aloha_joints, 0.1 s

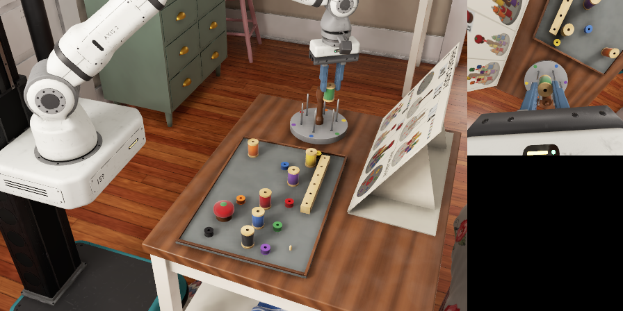R joints -30 45 66 1 69 89, 633 344 951, -1 0 -100, -85 -52 1, 26. Torso joints 451. Base. Camera 841 -811 1595, -31 74 -60, 93 36 -3
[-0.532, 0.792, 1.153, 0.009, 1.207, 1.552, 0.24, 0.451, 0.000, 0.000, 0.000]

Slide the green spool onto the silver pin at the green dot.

[-0.541, 0.849, 1.038, 0.010, 1.260, 1.560, 0.18, 0.451, 0.000, 0.000, 0.000]
